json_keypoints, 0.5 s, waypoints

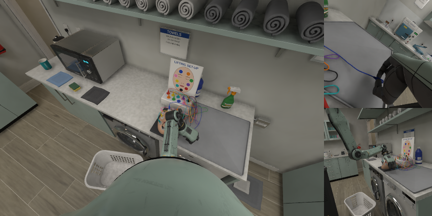R 515 -137 45, 2 -4 -100, -35 -93 3, 0, tips 22 45 128, 25 67 131, 8 54 76, -13 52 67. Base. Camera 104 8 912, 60 7 -80, 11 -99 0
{"arm": {"points": [512.3, -132.3, 164.9, 518.5, -128.1, 44.7, 511.5, -146.8, 45.4], "thumb": [21.9, 44.6, 127.7], "index": [25.2, 67.2, 130.6], "middle": [8.3, 54.1, 75.8], "ring": [-13.5, 51.9, 67.3]}, "base": [0.0, 0.0, 0.000]}

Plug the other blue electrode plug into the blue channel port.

{"arm": {"points": [512.5, -132.5, 140.5, 518.8, -128.0, 20.3, 511.5, -147.2, 20.9], "thumb": [24.5, 51.3, 124.8], "index": [26.6, 58.2, 125.6], "middle": [8.3, 54.1, 74.8], "ring": [-13.4, 51.9, 67.3]}}
